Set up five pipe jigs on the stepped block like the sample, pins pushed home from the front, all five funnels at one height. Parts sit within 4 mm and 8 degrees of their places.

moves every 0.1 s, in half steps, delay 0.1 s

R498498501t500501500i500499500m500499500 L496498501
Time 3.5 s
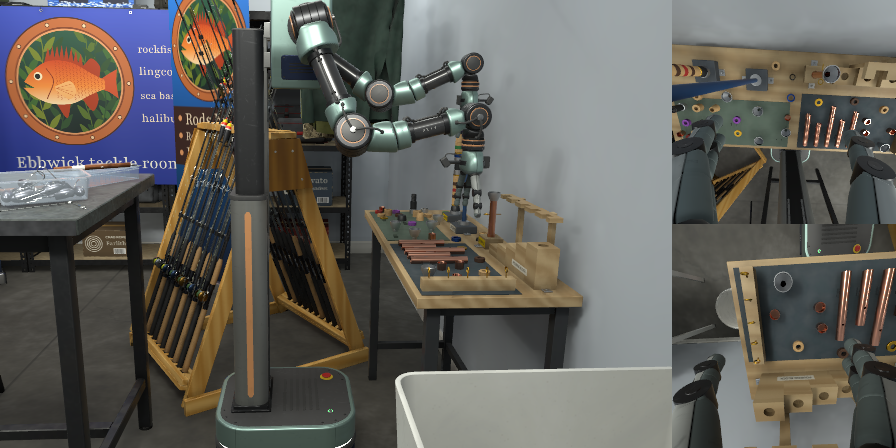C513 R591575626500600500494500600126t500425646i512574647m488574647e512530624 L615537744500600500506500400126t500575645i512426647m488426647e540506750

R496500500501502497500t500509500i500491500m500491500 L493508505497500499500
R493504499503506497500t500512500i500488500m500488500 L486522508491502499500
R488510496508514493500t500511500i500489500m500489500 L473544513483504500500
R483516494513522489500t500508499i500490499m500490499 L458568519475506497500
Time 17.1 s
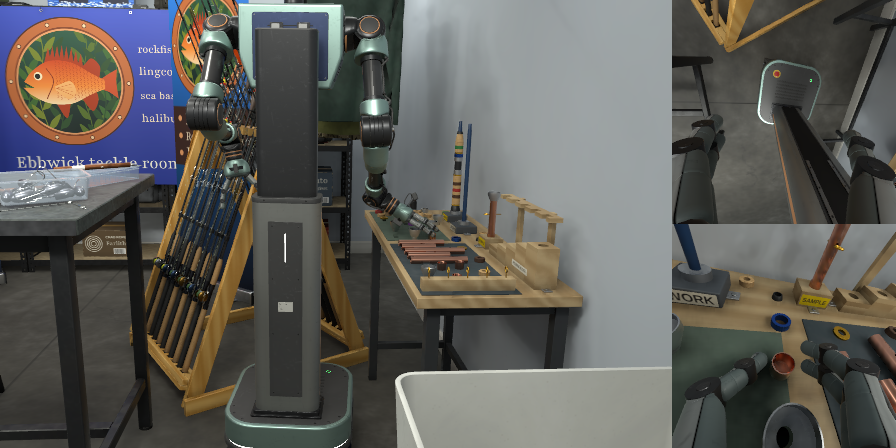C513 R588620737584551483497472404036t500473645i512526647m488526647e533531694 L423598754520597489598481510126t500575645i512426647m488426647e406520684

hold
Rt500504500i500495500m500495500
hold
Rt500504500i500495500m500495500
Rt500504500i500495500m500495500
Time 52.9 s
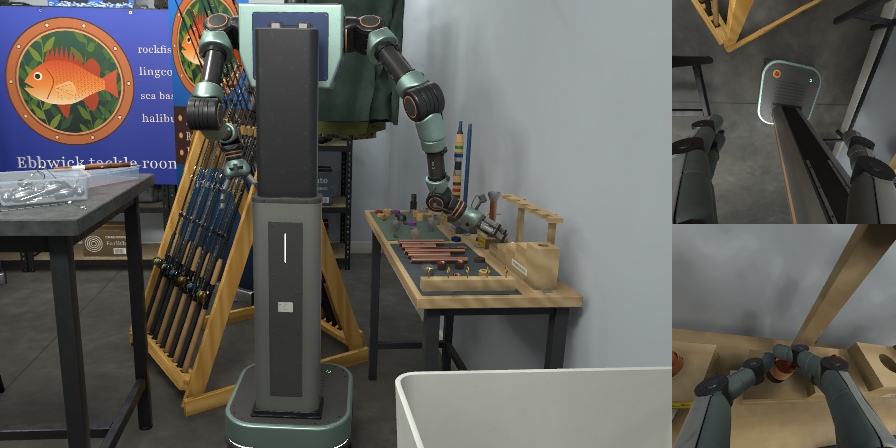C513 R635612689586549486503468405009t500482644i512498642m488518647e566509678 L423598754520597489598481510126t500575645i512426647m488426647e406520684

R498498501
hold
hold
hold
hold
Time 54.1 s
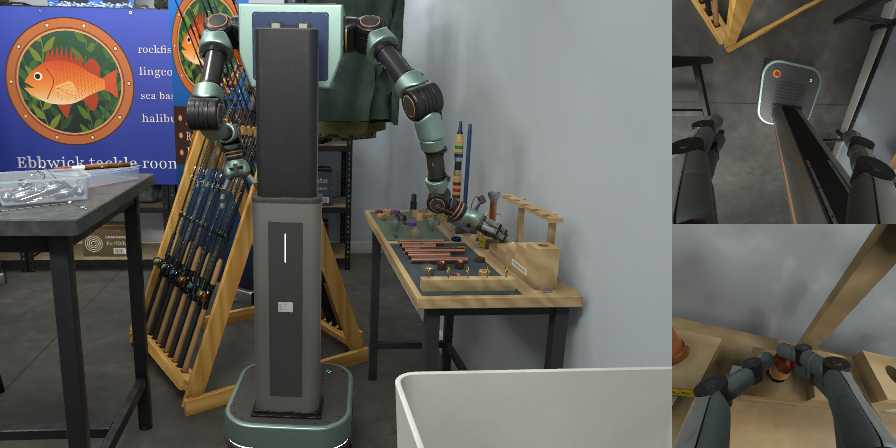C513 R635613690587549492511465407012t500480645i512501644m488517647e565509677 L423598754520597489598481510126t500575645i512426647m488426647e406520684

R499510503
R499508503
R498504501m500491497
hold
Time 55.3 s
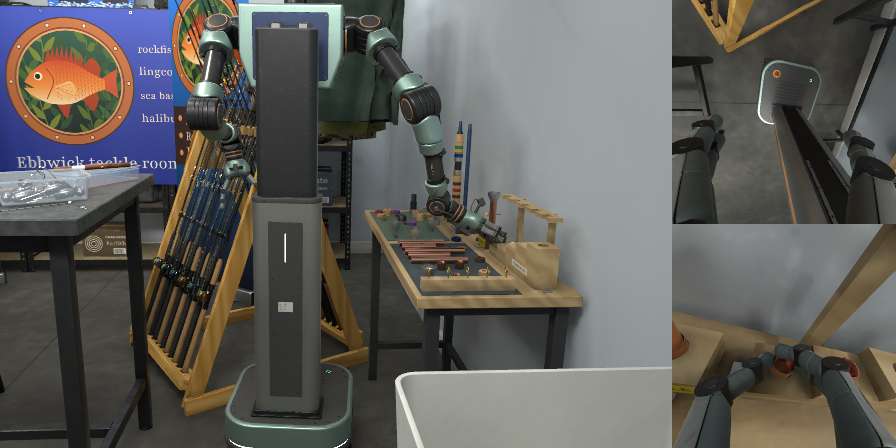C513 R635615691586549491511465407010t500481645i512498642m488517647e564511679 L423598754520597489598481510126t500575645i512426647m488426647e406520684

R499496498t500497500i500504501m500502500
Rt500496500i500505501m500503500
R500494500t500496500i500505501m500504500
Rt500492500i500518502m500508500
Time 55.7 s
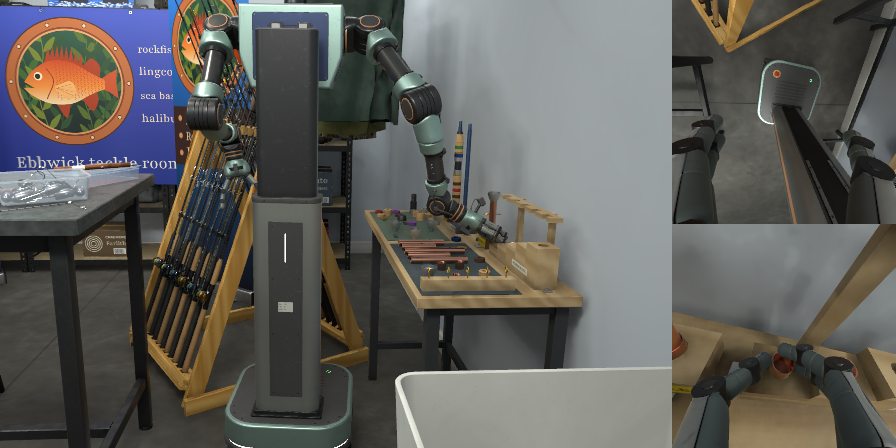C513 R635614690586550491511465407016t500477645i512502644m488518647e564510679 L423598754520597489598481510126t500575645i512426647m488426647e406520684

Rt500495500i500519502m500508499
Rt500499500i500517502
R498498501t500503500m500506500
Ri500505501
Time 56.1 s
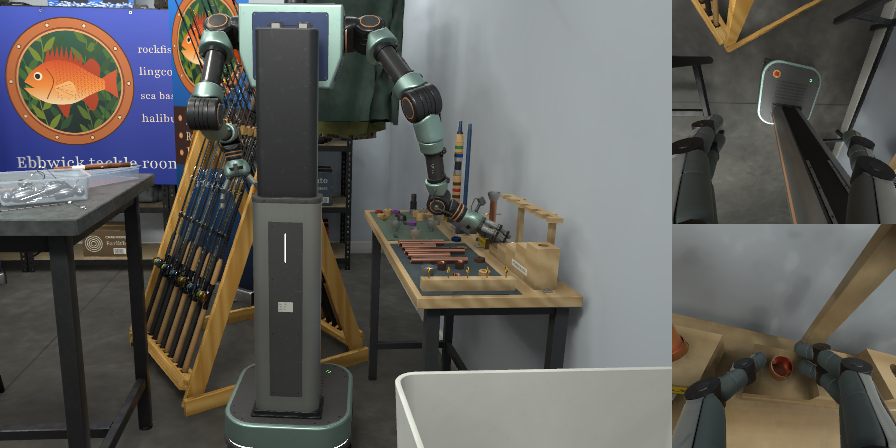C513 R635614690586549491511465407033t500472645i512520646m488524646e564510678 L423598754520597489598481510126t500575645i512426647m488426647e406520684

Rm500504501
Rm500504501
R497498499
R494496500
R484494502
R465488503m500502501
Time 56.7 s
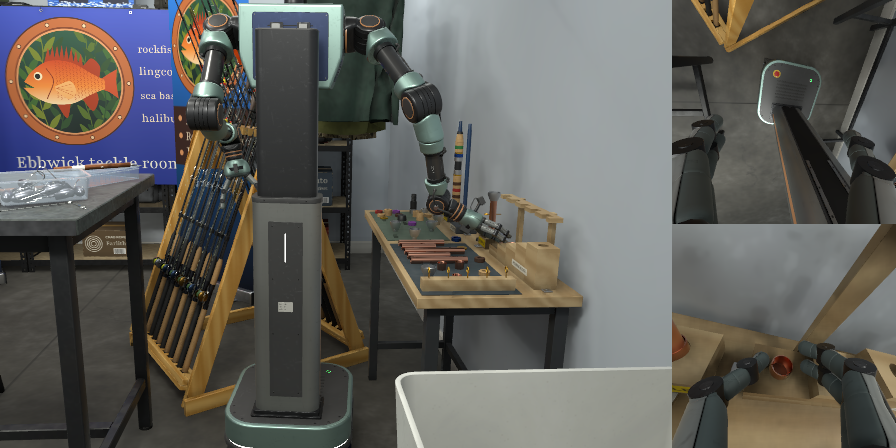C513 R635614690586549491511465407033t500475645i512524646m488526646e564510678 L423598754520597489598481510126t500575645i512426647m488426647e406520684

R447484506502502499500m500499500
R435480515505506496500m500496500
R432478525508512493500
R433476537513520490500
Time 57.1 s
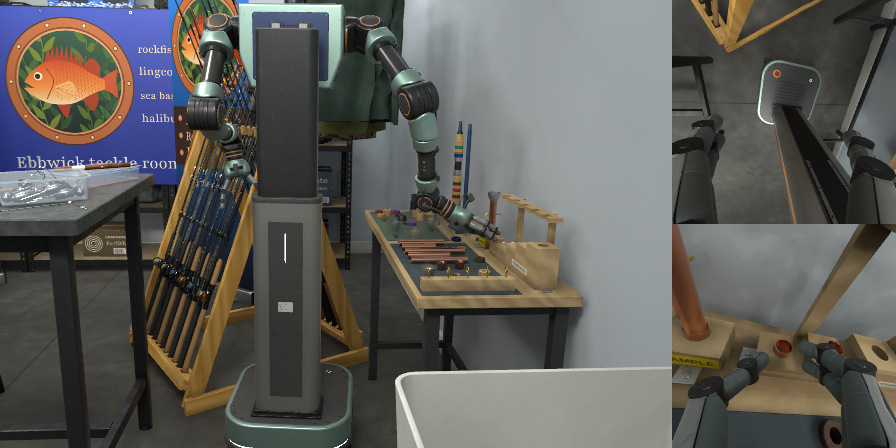C513 R624611692587549490508466406033t500475645i512524646m488527647e560508674 L423598754520597489598481510126t500575645i512426647m488426647e406520684

R437474547516526487500
R439472552516528487500
R442472553516528487500
R441470552517530489500
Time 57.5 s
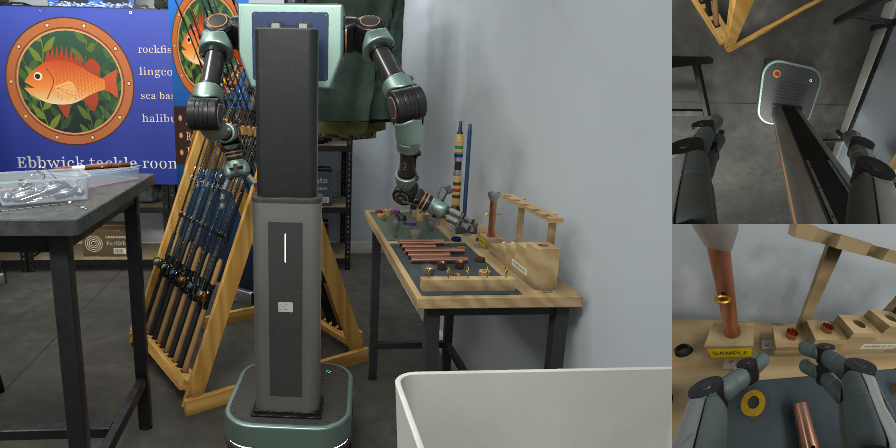C513 R610605701588543479488477403032t500475645i512524646m488524647e552511673 L423598754520597489598481510126t500575645i512426647m488426647e406520684

R439468552519530488500
R439466552519530488500
R441464552517530489500
R444466548515528490500
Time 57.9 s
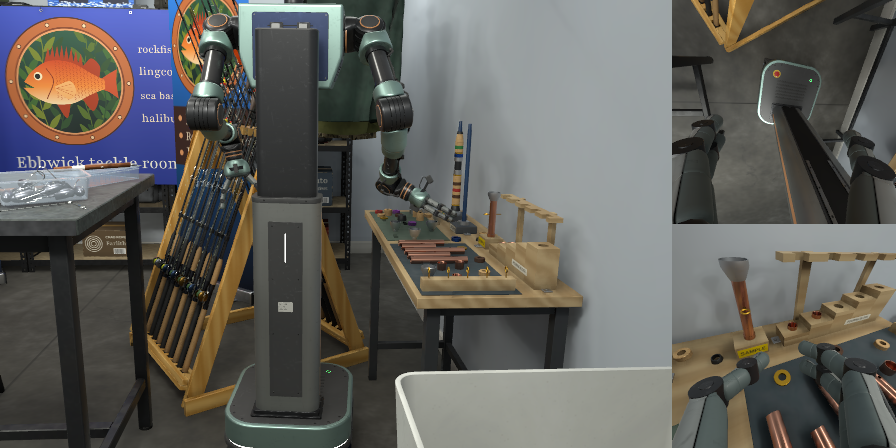C513 R595597713584539463462495408032t500475645i512524646m488524647e542520678 L423598754520597489598481510126t500575645i512426647m488426647e406520684

R447468545516526491500
R460474535513520495500
R476484520507514497500
R488492509503506497500
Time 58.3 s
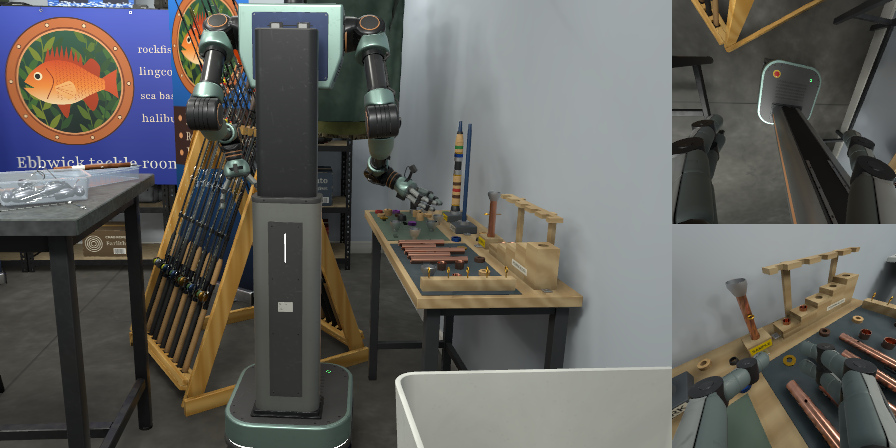C513 R585591721579540454448506415032t500475645i512524646m488524647e536524682 L423598754520597489598481510126t500575645i512426647m488426647e406520684

hold
hold
hold
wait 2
R503500501
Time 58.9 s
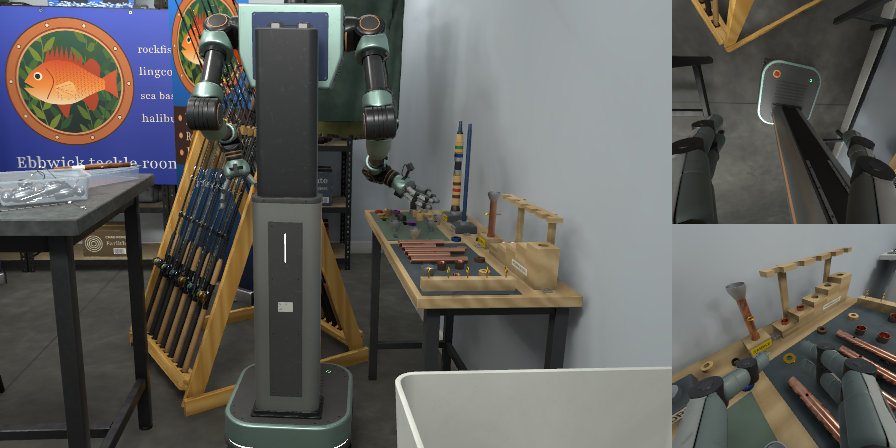C513 R584590722579539452446507416032t500475645i512524646m488524647e535525683 L423598754520597489598481510126t500575645i512426647m488426647e406520684

hold
hold
hold
B499500497
B496498488
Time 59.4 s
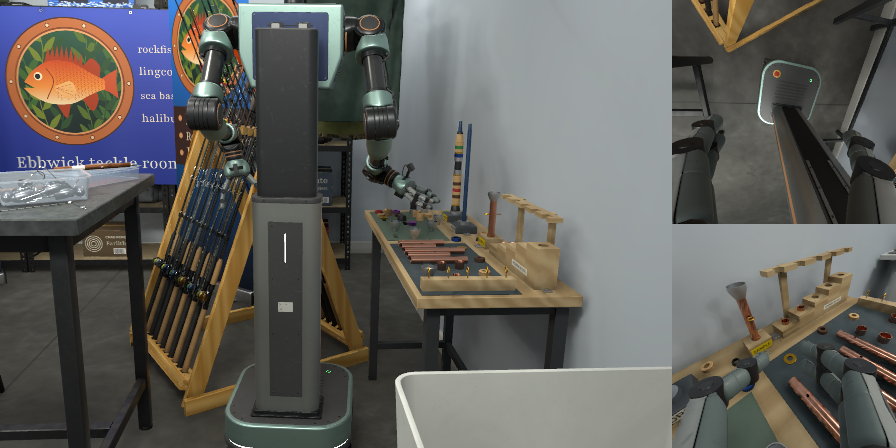C513 R584591722579539452446507416032t500475645i512524646m488524647e535525683 L423598754520597489598481510126t500575645i512426647m488426647e406520684

B491496475
R501500497 B485495463
B481494452
B478492442
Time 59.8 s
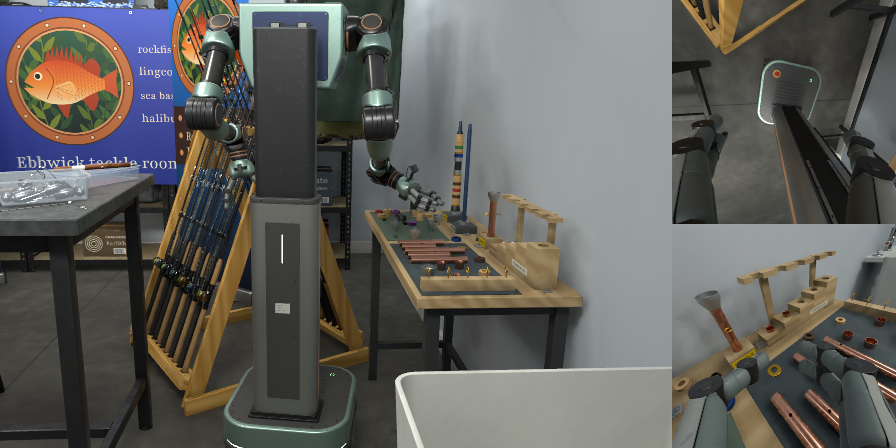C513 R586591704573539444437507423032t500475645i512524646m488524647e533525670 L429598754518597487598481499126t500575645i512426647m488426647e405520685

B475491435
B472491428
B472492427
B472491427
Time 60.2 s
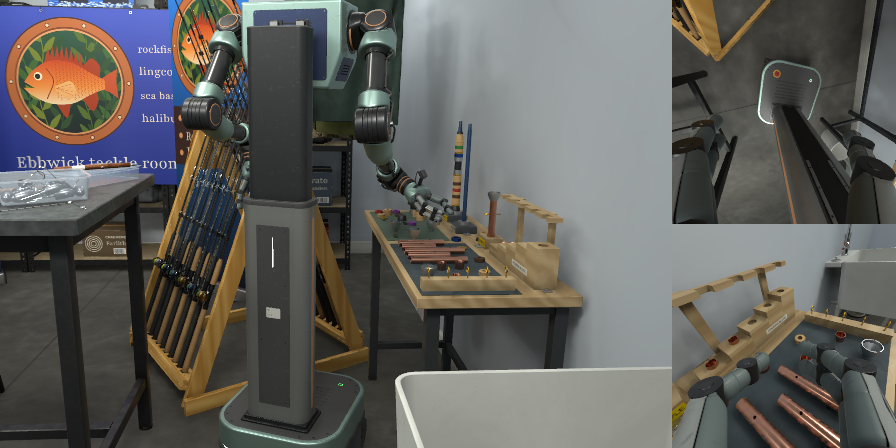C513 R584591666560539430422507438032t500475645i512524646m488524647e525525645 L441598748515597484596482478126t500575645i512426647m488426647e403520687

B472491427
B474492431
B477493437
B480493446
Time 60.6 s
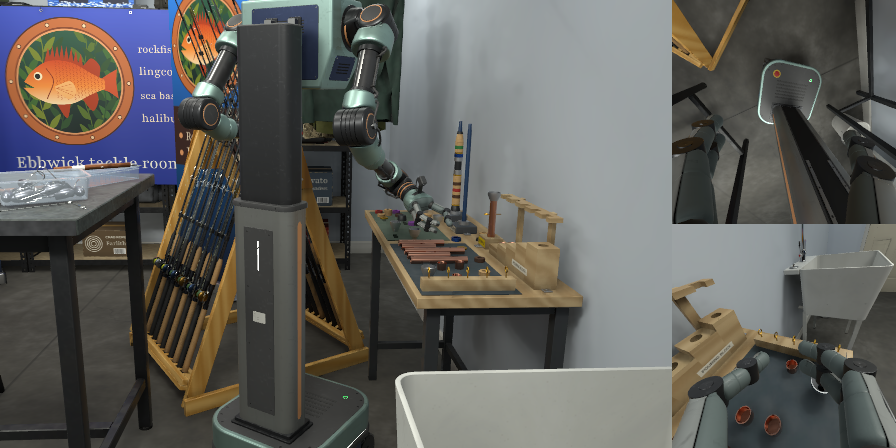C513 R575591635545539420412507454032t500475645i512524646m488524647e515525628 L450598742512598481590482460126t500575645i512426647m488426647e401520689

B484494457
B488495468
B493497481
B497499492
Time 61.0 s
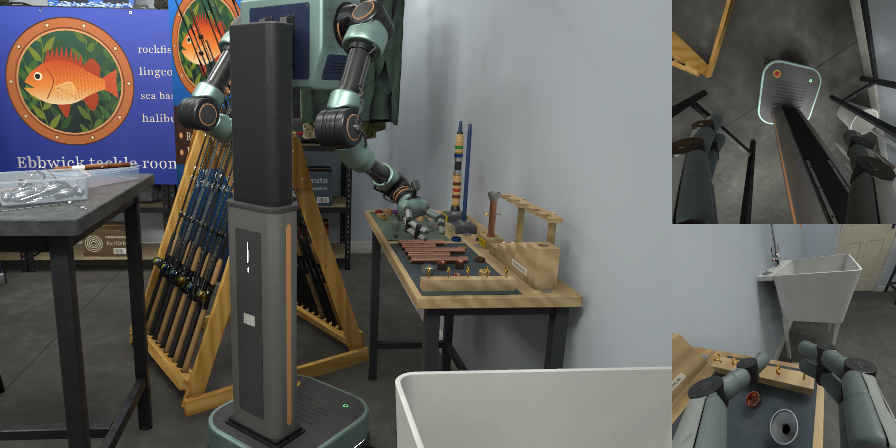C513 R566591616535539415407508465032t500475645i512524646m488524647e504525615 L455598737509598480584481450126t500575645i512426647m488426647e400520691

hold
hold
hold
hold
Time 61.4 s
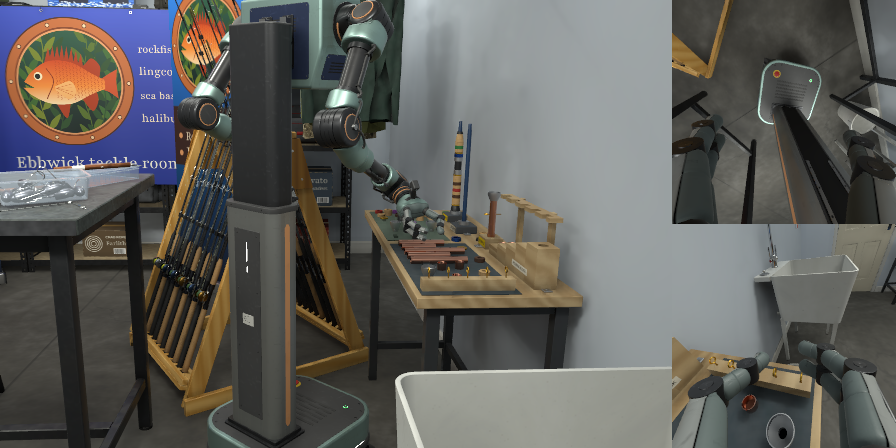C513 R565590615535539415406507465032t500475645i512524646m488524647e503525613 L455598738509597480584481449126t500575645i512426647m488426647e400520691

hold
R503502501500494500500t500498500i500502500m500502500
R509504505498488501500
R512508508496478501500i500502500
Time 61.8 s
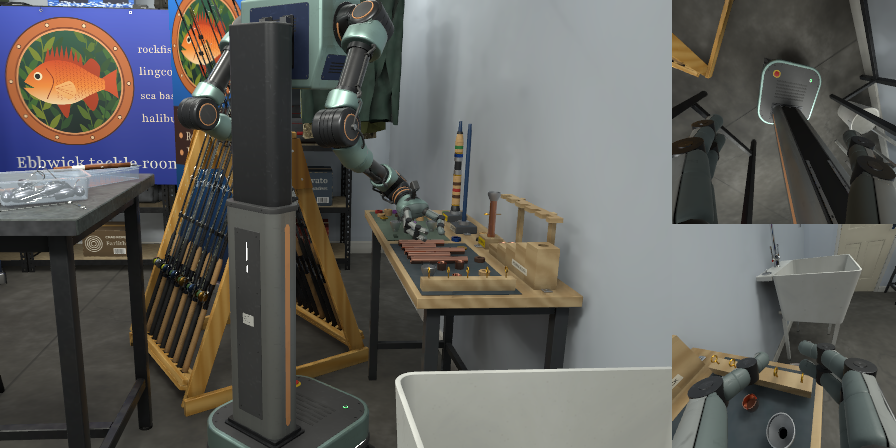C513 R566591615537539416408507463033t500474645i512524647m488525647e503525613 L455598738509597480584481449126t500575645i512426647m488426647e400520691

R518512512495470504500
R519514516495464504500
R518514519495462504500
R519514520493462505500
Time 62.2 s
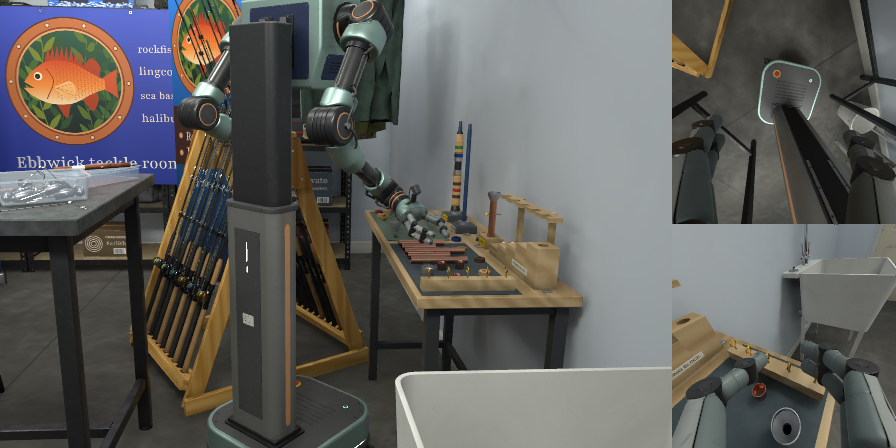C513 R570594618555537425418503442036t500473645i512526647m488526647e499524614 L455598738509597480584481449126t500575645i512426647m488426647e400520691

R520512522493462503500
R520512522493462503500
R518512523493462505500
R518512523495462504500
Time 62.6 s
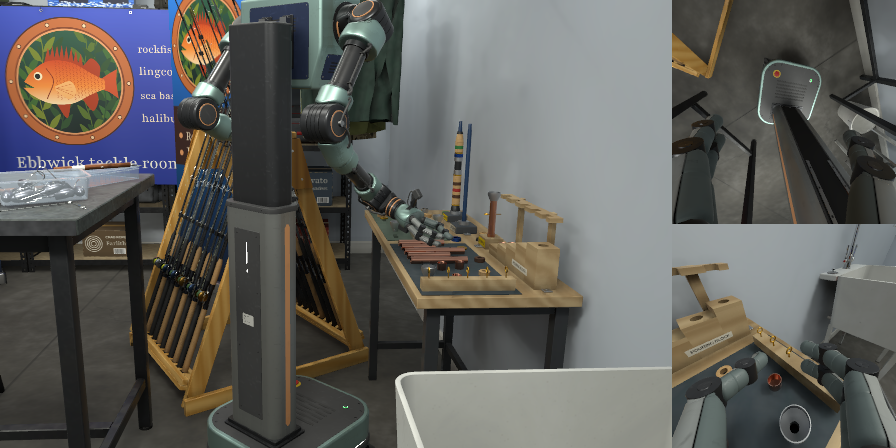C513 R575597624573535442438497421036t500473645i512526647m488526647e495522614 L455598738509597480584481449126t500575645i512426647m488426647e400520691

R517512521494462502500
R517512521494462502500
R517512521493462505500
R517512521493464505500
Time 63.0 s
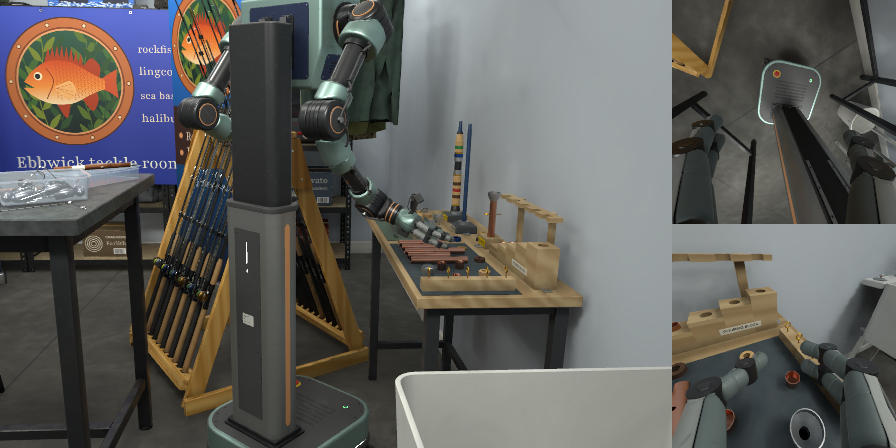C513 R579600629586535463464492407036t500473645i512526647m488526647e495520611 L455598738509597480584481449126t500575645i512426647m488426647e400520691

R516514519493462505500
R517512521493462505500
R515512522493462505500
R515514522491462504500
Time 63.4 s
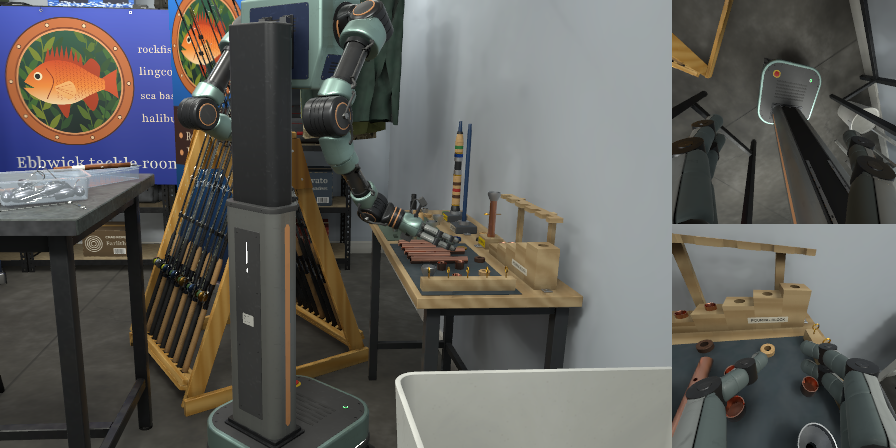C513 R583603634592537487491486401036t500473645i512526647m488526647e497518607 L455598738509597480584481449126t500575645i512426647m488426647e400520691

R515512522491462504500
R517510526493462505500
R517510526493464505500
R517510528491464506500
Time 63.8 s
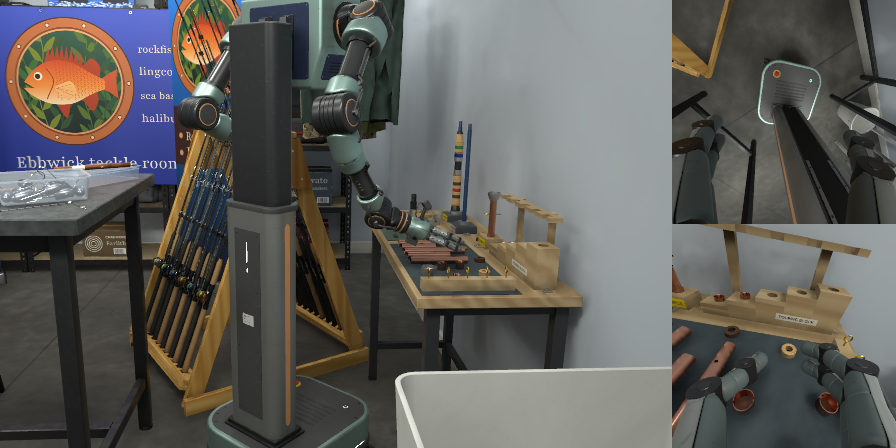C513 R586605640591540511520480404036t500473645i512526647m488526647e502516602 L455598738509597480584481449126t500575645i512426647m488426647e400520691

R516510530491464506500
R516510530491462506500
R518508529491464506500
R517508528490464506500
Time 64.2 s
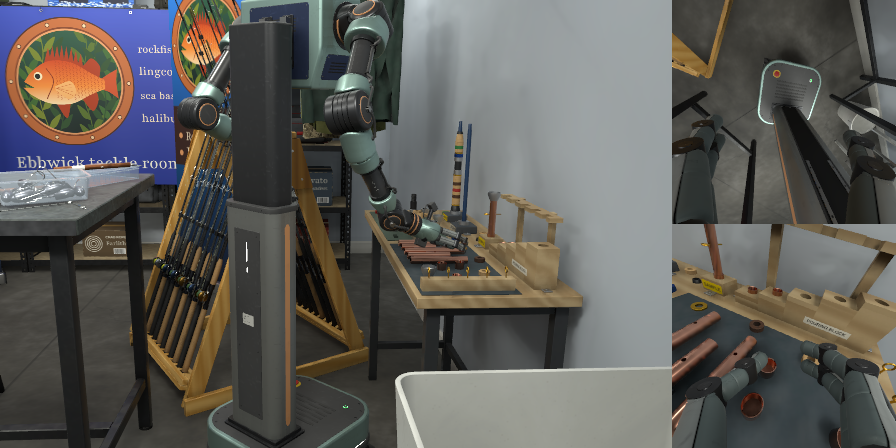C513 R590608647582546535550475417036t500473645i512526647m488526647e512515598 L455598738509597480584481449126t500575645i512426647m488426647e400520691

R516506524490468506500
R512504515491476506500
R507502508495486504500
R501502504496494501500
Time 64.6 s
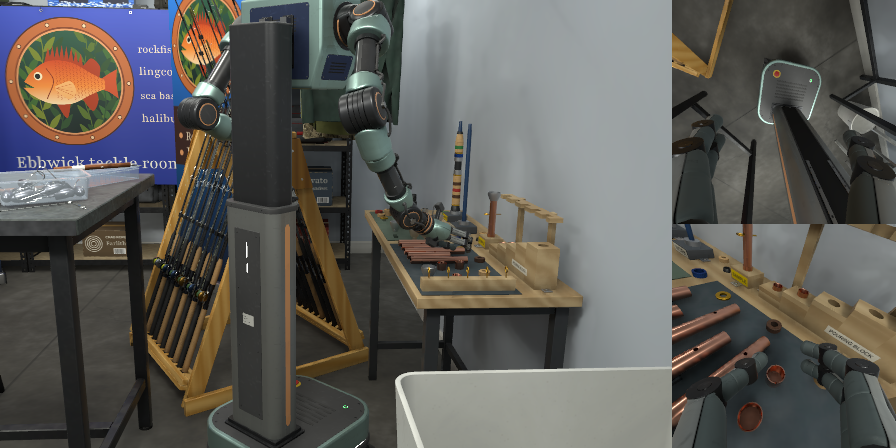C513 R593610651573551546565472429036t500473645i512526647m488526647e518513595 L455598738509597480584481449126t500575645i512426647m488426647e400520691

hold
R499498503500500500500
hold
hold
hold
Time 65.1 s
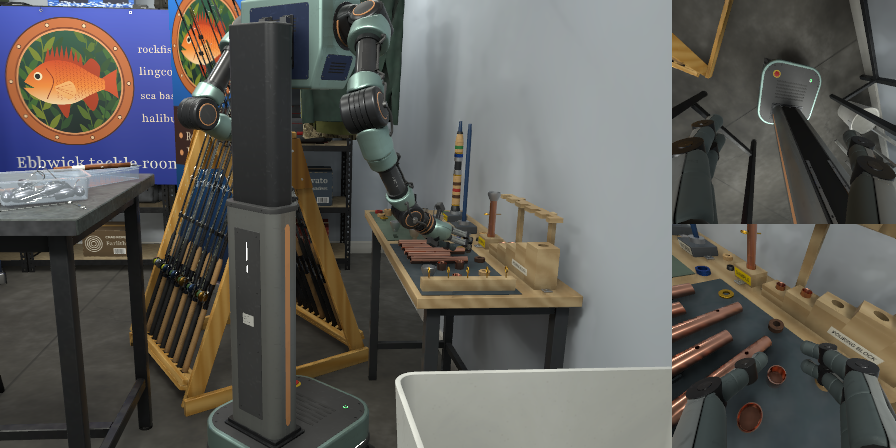C513 R593610651572552547566472430036t500473645i512526647m488526647e519513595 L455598738509597480584481449126t500575645i512426647m488426647e400520691

hold
hold
hold
R499498503
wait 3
R500506500
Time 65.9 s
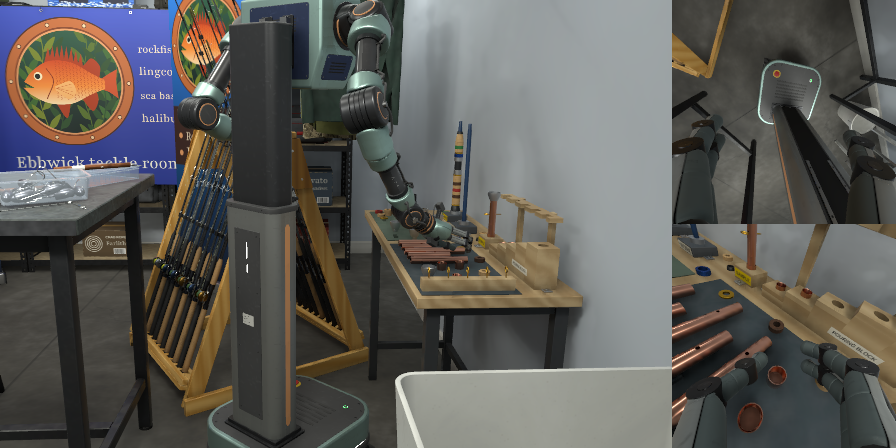C513 R592610651572552547566472430036t500473645i512526647m488526647e519513595 L455598738509597480584481449126t500575645i512426647m488426647e400520691

R501514502
R501524502
R503532501
R501532502
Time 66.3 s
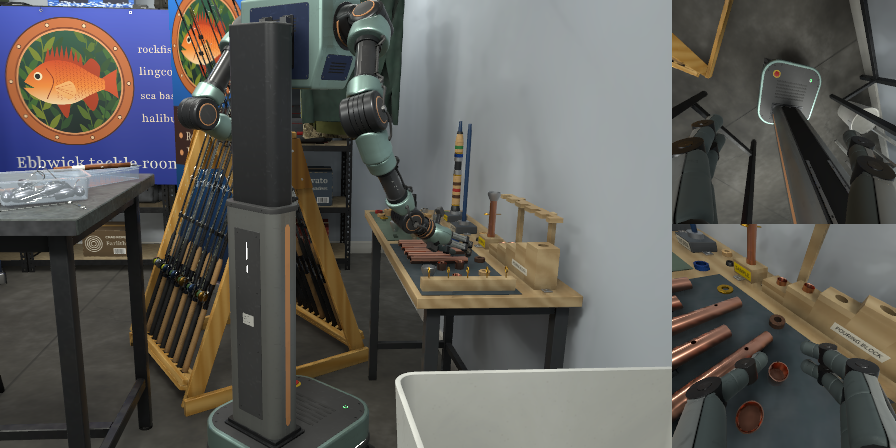C513 R593614651572552547566472430036t500473645i512526647m488526647e518516597 L455598738509597480584481449126t500575645i512426647m488426647e400520691

R501528502
R501518502
R498510501
R498504501
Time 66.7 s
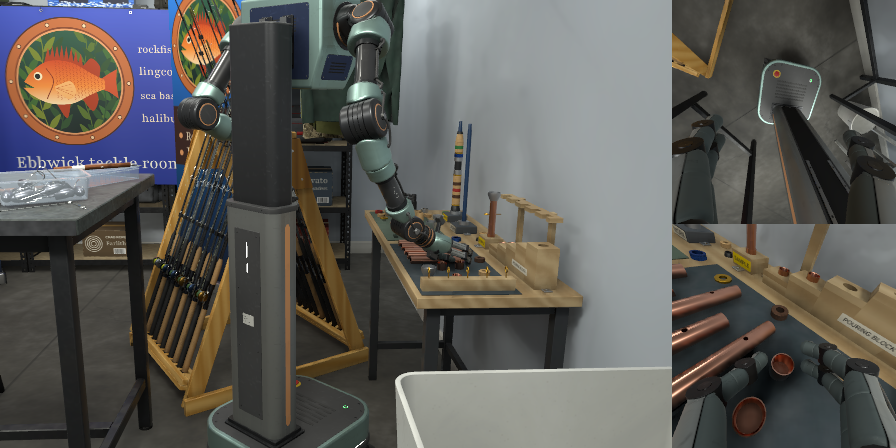C513 R593619651572552547566472430036t500473645i512526647m488526647e519520602 L455598738509597480584481449126t500575645i512426647m488426647e400520691

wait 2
Rt500505500i500495500m500495500
hold
Ri500495500m500495500
Rt500505500i500495500m500495500
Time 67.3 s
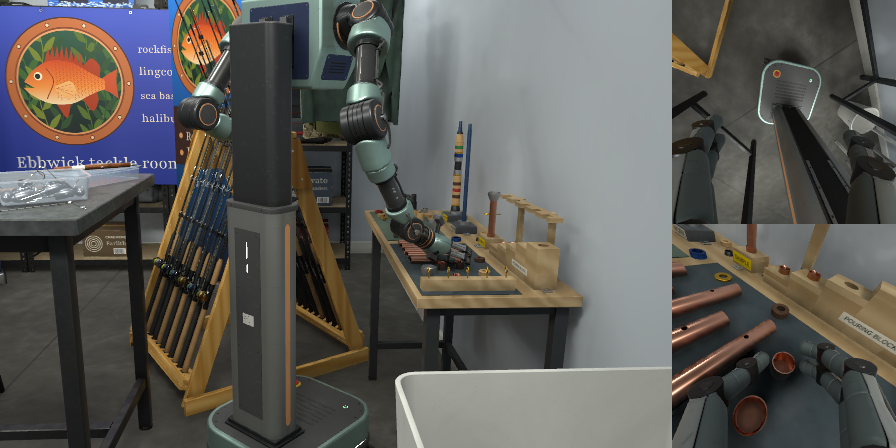C513 R593620651572552547566472430030t500476645i512523647m488523647e519520603 L455598738509597480584481449126t500575645i512426647m488426647e400520691

Rt500505500i500495500m500495500
Ri500495500m500495500
Rt500499500i500495500m500499500
Rt500499500i500495500
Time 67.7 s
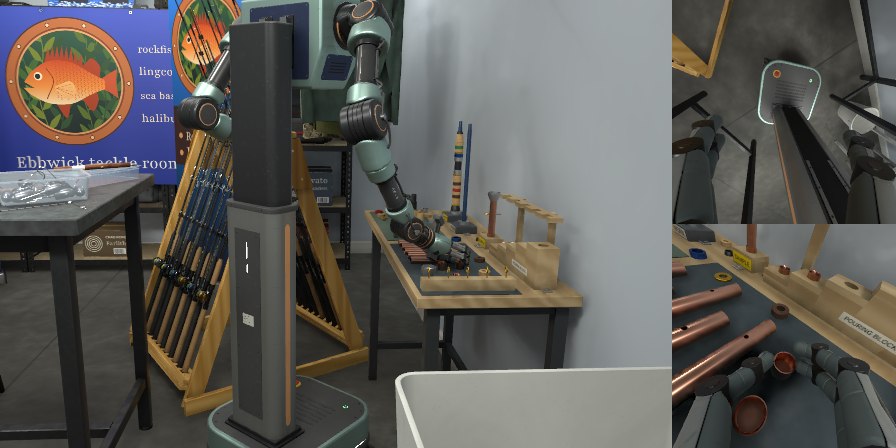C513 R593620651572552547566472430021t500481646i512518647m488519647e519520603 L455598738509597480584481449126t500575645i512426647m488426647e400520691

Ri500495500
Ri500495500
Ri500495500
Ri500495500
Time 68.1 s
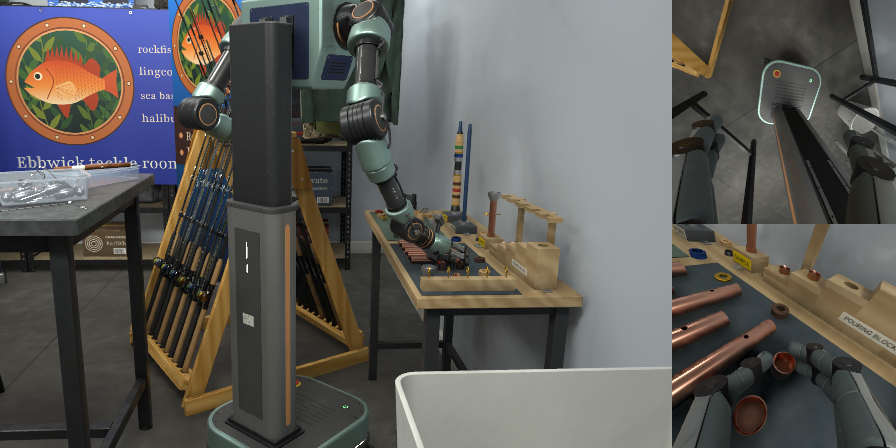C513 R593620651572552547566472430020t500479646i512512647m488519647e519520603 L455598738509597480584481449126t500575645i512426647m488426647e400520691

Ri500495500
Ri500495500
Rt500504499i500498499m500496499
Rt500509497i500496497m500492497
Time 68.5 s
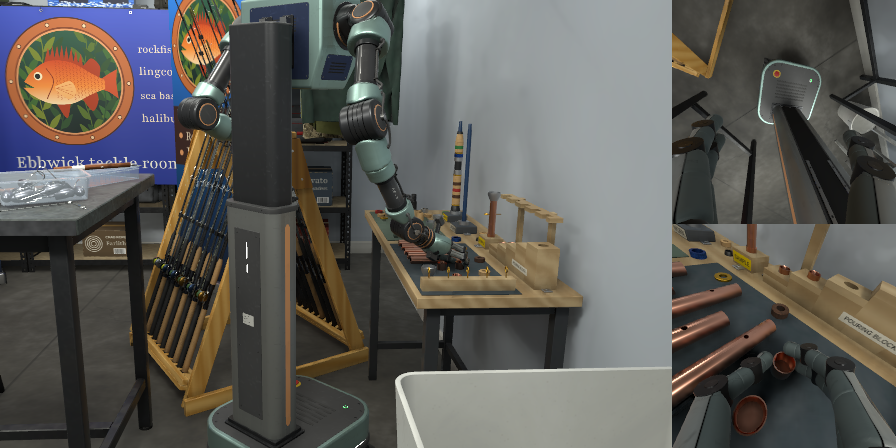C513 R593620651572552547566472430017t500479646i512507647m488519647e519520603 L455598738509597480584481449126t500575645i512426647m488426647e400520691

Rt500514495i500493496m500488496
Rt500513495i500493496m500488496
R501496502m500487496
R500490500i500497499m500485495
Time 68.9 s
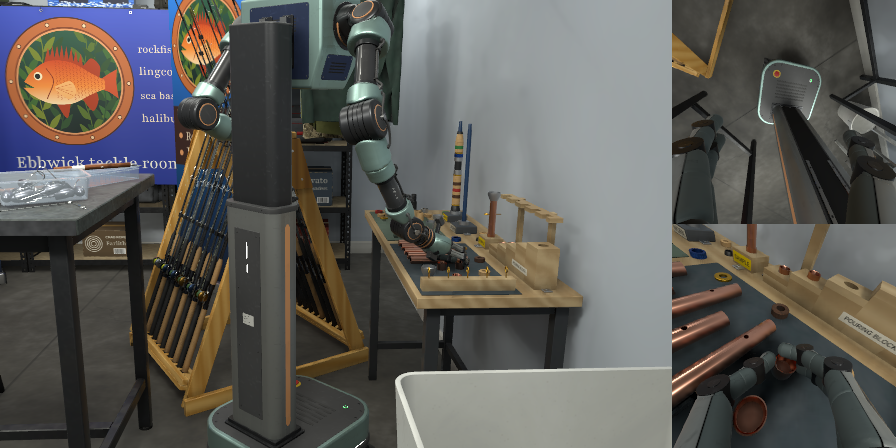C513 R593620651572552547566472430010t500483645i512501643m488519647e519520603 L455598738509597480584481449126t500575645i512426647m488426647e400520691

R502478499502500499500
R505466502501504497500
R511462506503512497500
R520468507505520496500
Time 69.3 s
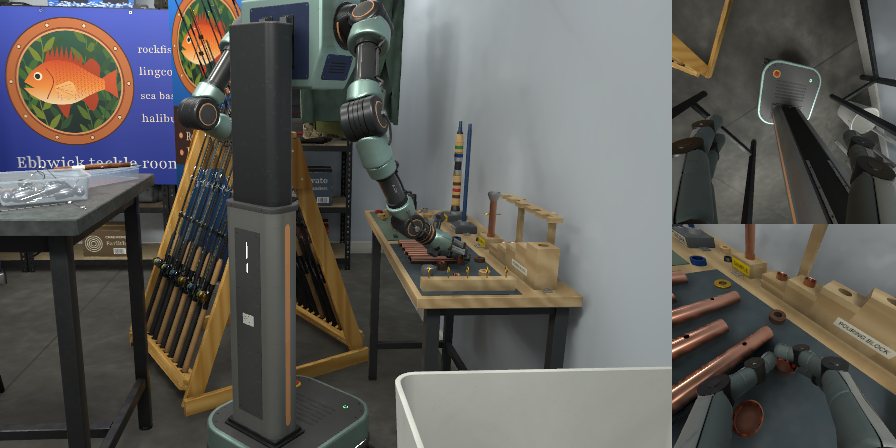C513 R594615651573551545564472428008t500484644i512498642m488520647e518517599 L455598738509597480584481449126t500575645i512426647m488426647e400520691

R528478506504526494500
R533486506504532494500
R537490507504536494500
R540490508503538497500
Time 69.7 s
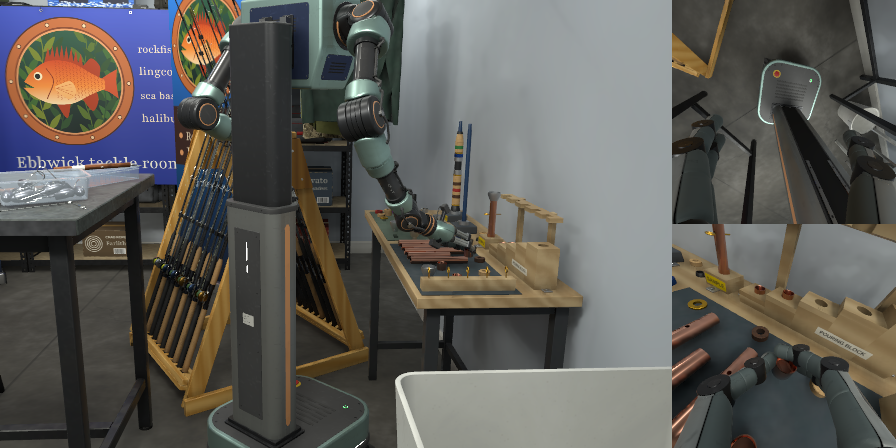C513 R599610652582547533549472417008t500484644i512498642m488520647e517519601 L455598738509597480584481449126t500575645i512426647m488426647e400520691

R538488509501538497500
R536484509501536497500
R532482511500536500500
R532480511500536500500
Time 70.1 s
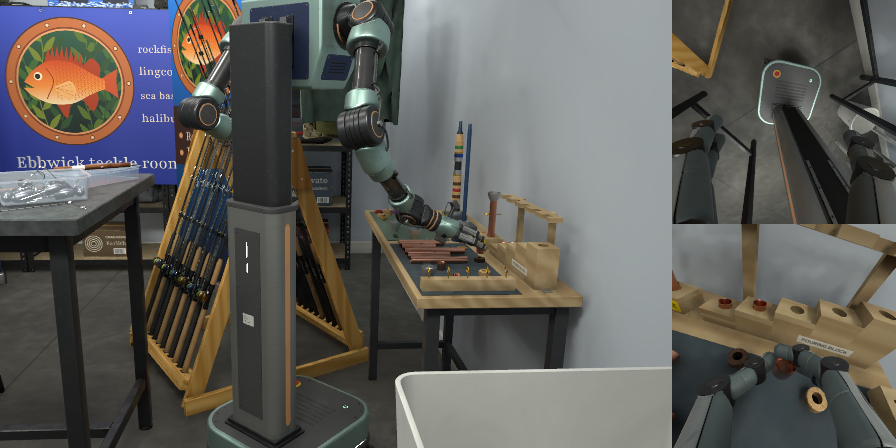C513 R608608653589544509523473407008t500484644i512498642m488520647e517525608 L455598738509597480584481449126t500575645i512426647m488426647e400520691

R532480511499536503500
R534480510500538504500t500510497m500484494
R538480509500536504500
R547482509500536506500
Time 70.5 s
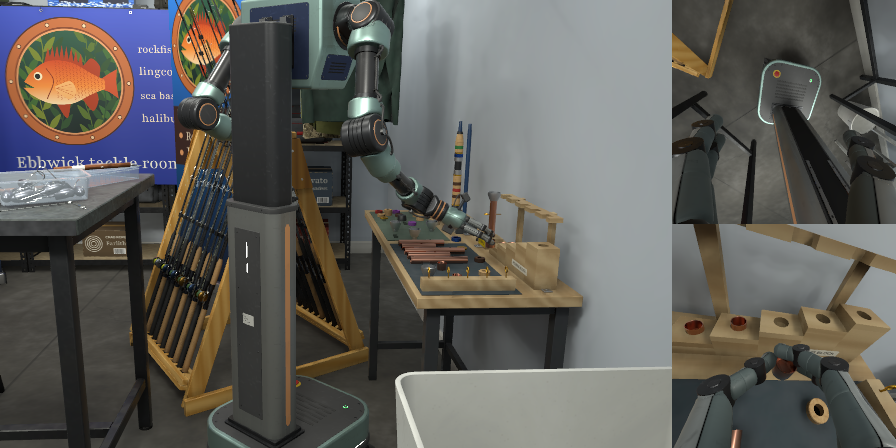C513 R617603655587546481494473404008t500484645i512498642m488520647e523531619 L455598738509597480584481449126t500575645i512426647m488426647e400520691

R553486509499534509500
R557488508499528509500
R557492503500520506500
R556498495501512502500
